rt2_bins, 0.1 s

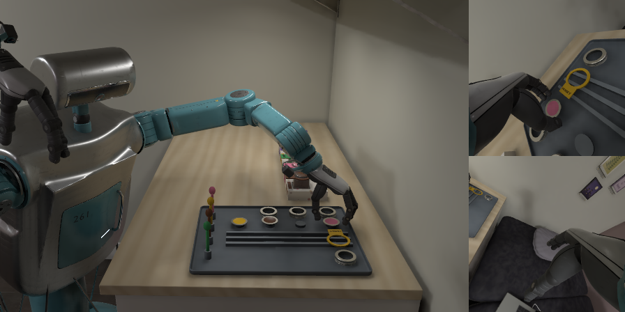R 445 -314 360, 0 0 -100, 100 0 0, 96, tips 15 -12 123, 21 106 124, 4 106 125. L 733 279 30, 2 0 -100, -97 -25 -2, 52, tips 15 -13 125, 24 -80 126, 7 -80 126. Base. Camera 984 -692 566, -45 82 -36, 88 48 0

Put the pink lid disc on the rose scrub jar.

0 128 128 128 128 128 128 0 128 128 128 128 128 128 128 128 128 128 128 127 128 128 128 155 128 128 128 128 128 128 128 128 128 128 128 128
